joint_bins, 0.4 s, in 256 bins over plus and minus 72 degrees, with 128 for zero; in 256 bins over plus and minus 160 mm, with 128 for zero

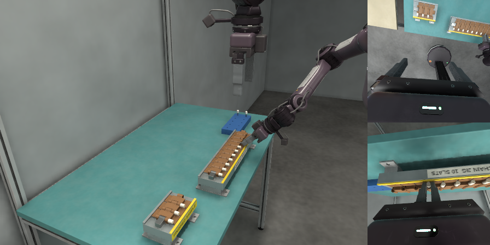R joints 49 52 -99 105 6 -56 94, 513 -188 80, 71 -5 -70, 7 100 0, 10. L joints -21 141 38 108 -79 46 139, 438 265 481, 0 0 -100, 0 -100 0, 110. Torso joints 888. Base. Camera 293 945 684, 38 -83 -41, -92 -40 -3

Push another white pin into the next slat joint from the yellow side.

128 127 132 125 123 130 130 1 128 128 128 128 128 128 128 255 128 128 128 128
